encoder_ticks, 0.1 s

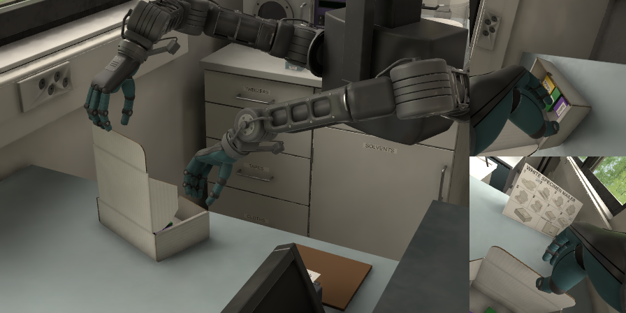R joints 111 37 -95 83 79 -68 41, 672 -156 302, 7 0 -100, 99 14 7, 31, tips 15 24 125, 21 69 125, 4 70 125, -12 70 121. L joints 114 23 -120 105 88 -26 -15, 526 -48 118, 45 3 -89, 3 100 5, 31, tips 15 -24 124, 21 -70 125, 4 -70 125, -12 -70 122. Torso joints 270. Base. Camera 1294 1048 859, -55 -71 -43, -79 62 -1
3314,2464,967,2991,2951,1270,2519,31,15,24,125,21,69,125,4,70,125,-12,70,121,3347,2313,684,3245,3049,1752,1882,31,15,-24,124,21,-70,125,4,-70,125,-12,-70,122,270,0,0,2048

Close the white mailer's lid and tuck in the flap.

3313,2464,967,2992,2951,1271,2519,31,15,24,125,21,70,125,4,70,125,-12,71,122,3303,2299,685,3206,3078,1756,1778,30,15,-24,124,20,-70,125,4,-70,125,-12,-70,122,270,0,0,2048
